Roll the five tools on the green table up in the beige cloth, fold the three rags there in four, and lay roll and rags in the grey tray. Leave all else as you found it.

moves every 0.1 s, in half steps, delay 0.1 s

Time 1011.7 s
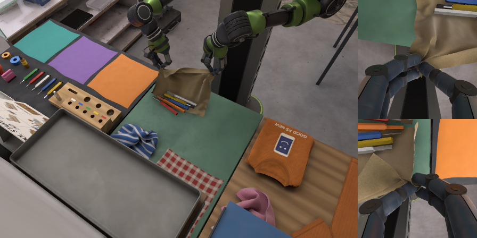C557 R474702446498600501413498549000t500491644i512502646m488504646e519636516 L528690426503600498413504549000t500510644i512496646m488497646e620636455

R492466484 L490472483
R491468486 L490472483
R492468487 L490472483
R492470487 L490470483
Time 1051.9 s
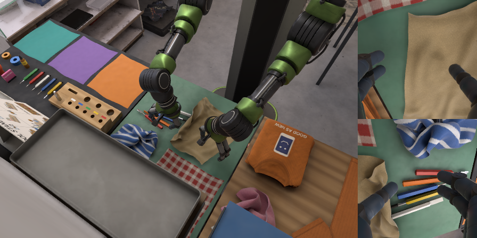C557 R479711380476596514416472547055t500463646i512536647m488536647e512634459 L524722358497600494436502577090t500554645i512447646m488447647e593630404

hold
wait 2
R502496501
Re500514500 L502496501e503516502
Re500526503 Le507530508
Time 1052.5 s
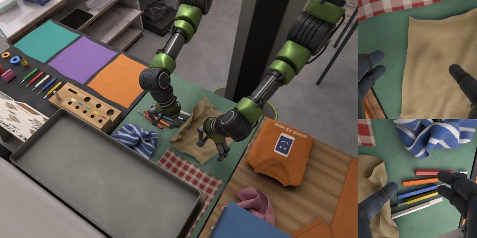C557 R479711380476596514416472547055t500463646i512536647m488536647e512634459 L524722358496600494435502576090t500554645i512447646m488447647e593630404

Re502540504 Le512546511
Re502544504 Le512548511
Re500546503 Le510550510
Re502544501 Le508548509
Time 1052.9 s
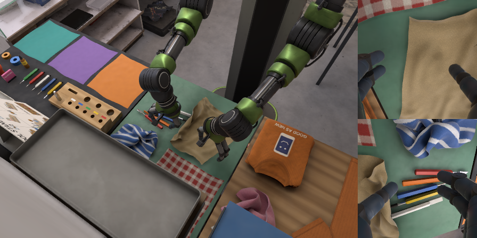C557 R479711380476596513416472547055t500463646i512536647m488536647e512642460 L524722358496600494435502576090t500554645i512447646m488447647e595639407

R502500501e500540500 L502500501e505542506
Re498532499 Le503534502
L502502501
hold
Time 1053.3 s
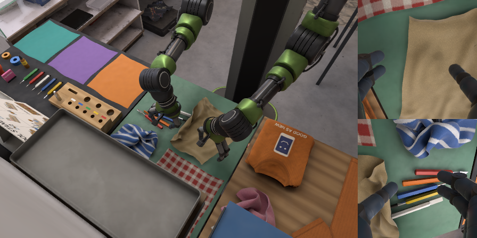C557 R479711380476596514416472547055t500463646i512536647m488536647e513647460 L524722358496600494435502576090t500554645i512447646m488447647e596644408

hold
hold
L502498501500502500500
L502498504500514500500t500505500i500495500m500495500
L502498507500526497500
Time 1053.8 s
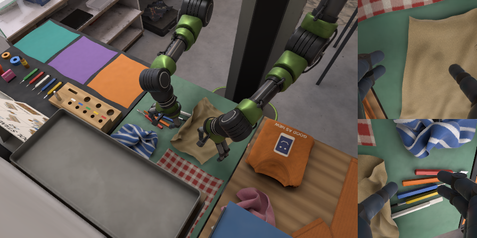C557 R479711380476596514416472547055t500463646i512536647m488536647e513648460 L524722358496600494435502576090t500554645i512447646m488447647e596645408

L503500510500536497500
L503500512500540497500
L503498512500542497500
L504498511500542497500
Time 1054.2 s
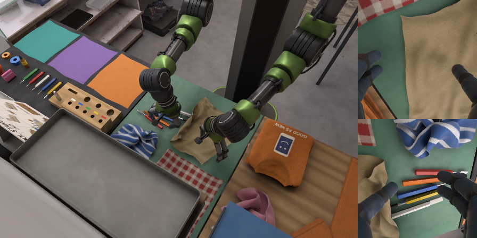C557 R479711380476596514416472547055t500463646i512536647m488536647e513648460 L524722359496600495453503588099t500559645i512442646m488442647e594644406

L504500511501542496500
L504500511502540497500
L504500511501540496500
L504500511500540497500
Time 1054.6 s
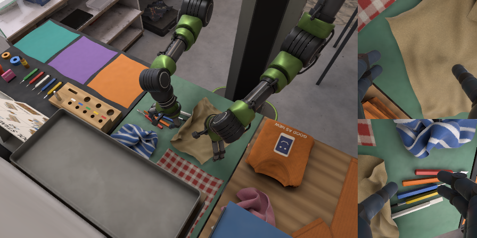C557 R479711380476596514416472547055t500463646i512536647m488536647e513648460 L525722361497600496476503597100t500559645i512442646m488442647e590642404

L504500511500542497500
L504500511500542497500
L504500511501540498500
L506500512500540497500
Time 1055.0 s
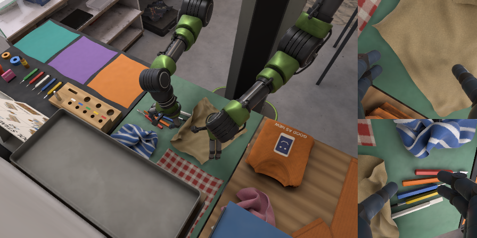C557 R479711380476596514416472547055t500463646i512536647m488536647e513648460 L525723363498600496501504600100t500559645i512442646m488442647e588641403

L506500512500540497500
L505500514500540497500
L506502515501540498500
L506504515501540498500
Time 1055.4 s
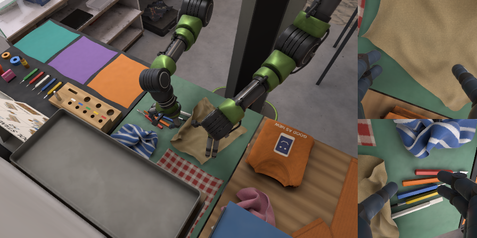C557 R479711380476596514416472547055t500463646i512536647m488536647e513648460 L526723365498600497525504597100t500559645i512442646m488442647e585640403

L508504516501540498500
L508504513501540498500
L508506513501540498500
L506508512501540498500
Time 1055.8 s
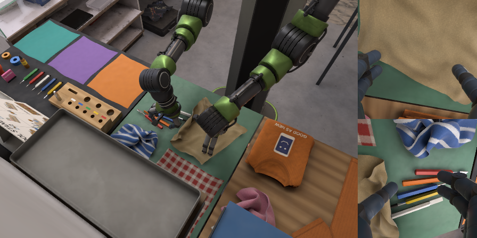C557 R479711380476596514416472547055t500463646i512536647m488536647e513648460 L527724367498600498548503588100t500559645i512442646m488442647e584639404

L504508511501540498500
L502508507501538498500
L502508504501528498500
L503510502
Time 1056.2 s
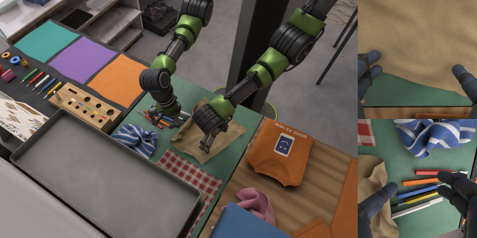C557 R479711380476596514416472547055t500463646i512536647m488536647e513648460 L528726368499600499567502574100t500559645i512442646m488442647e581638404

L503514502
L503514502
L502510501
hold
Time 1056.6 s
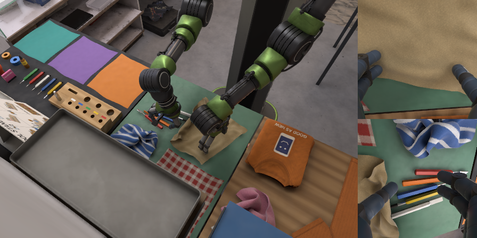C557 R479711380476596514416472547055t500463646i512536647m488536647e513648460 L528728369499600500570501572100t500559645i512442646m488442647e580638403

hold
hold
L502502501
L502506501
L502508501
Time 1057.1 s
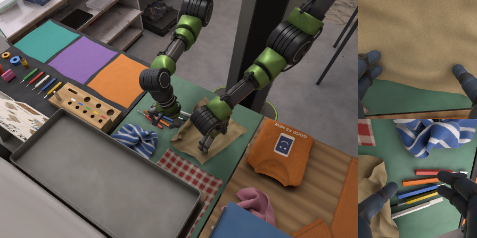C557 R479711380476596514416472547055t500463646i512536647m488536647e513648460 L528729368499600499570501572100t500559645i512442646m488442647e580637403

L502508501
L503506502
L503504502
hold
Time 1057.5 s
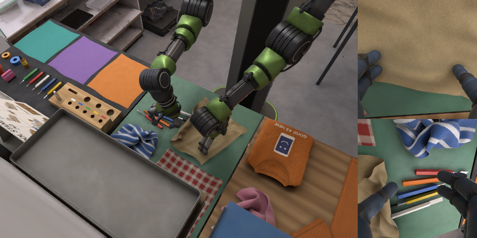C557 R479711381476596514416472547055t500463646i512536647m488536647e513648460 L528730368499600499570501572100t500559645i512442646m488442646e579637402

hold
R511500496 L512504501500496500500
R520500490 L520504500500490500500
R527500488 L527504501500486500500
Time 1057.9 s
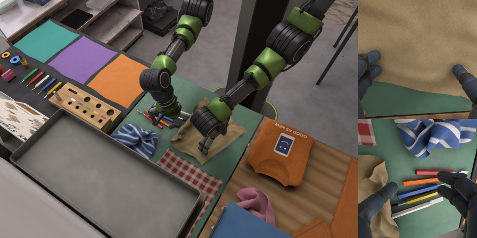C557 R480711380476596514416472547055t500463646i512536647m488536647e513648460 L528730368499600499568501573100t500559645i512442646m488441646e580637403

R530500487 L530504500500486500500t500500501
R530500487 L530504500500486500500
R531502486 L528504499500486500500m500502501
R530502487 L528504499497486500500
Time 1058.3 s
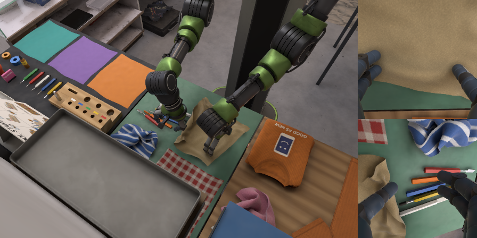C557 R485712377476596514416472547055t500463646i512536647m488536647e514647459 L533730368499600499562501579101t500559646i512442646m488441646e584640404

R531502486 L528504499497486500500
R530502487 L530504500499486502500
R530500487 L528504499500486500500
R531500489 L528504499500486500500m500501500
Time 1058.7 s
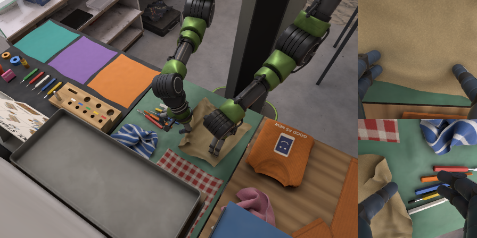C557 R490712375476596514416472547055t500463646i512536647m488536647e515647458 L537730367499600499555501583100t500559646i512442646m488442647e589642406

R530500487 L528504499500486500500
R530502487 L530506500500486500500
R531502486 L530504500498486499500
R530502487 L528504499498486499500m500502500
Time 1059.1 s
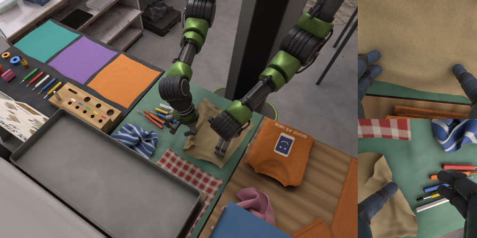C557 R495713372476596514416472547055t500463646i512536647m488536647e516647456 L541730367499600499548501588100t500559646i512442646m488442647e593644407

R530500487 L527504501499486502500
R519500492 L520504500499490502500t500499500
Lt500499499
hold
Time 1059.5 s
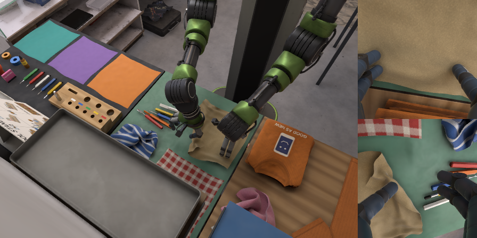C557 R499713371476596514416472547055t500463646i512536647m488536647e517646455 L544730366499600499542501591100t500559646i512442646m488443647e595645408

R502498501
hold
R504500498
R519508485 Lm500501500
R535518467 Lt500500501m500500501
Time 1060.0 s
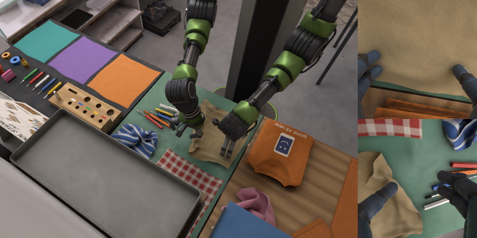C557 R499713370476596514416472547055t500463646i512536647m488536647e517646455 L544730367499600499542502591099t500559645i512442646m488443646e596645408

R544524458 Lm500500501
R543526460 Lm500500501
R534524468 Lm500500499
R524524478 Lm500500499
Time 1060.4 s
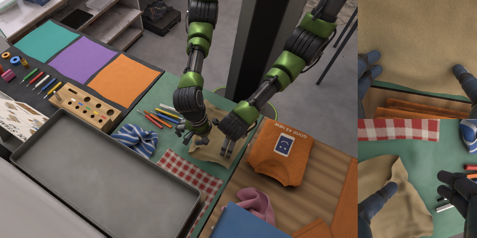C557 R506717364476596514416472547055t500463646i512536647m488536647e518644448 L544730366499600499542502591100t500559645i512442646m488442647e596645408

R513526490
R505528496
R503530502 L503504502
R502528501
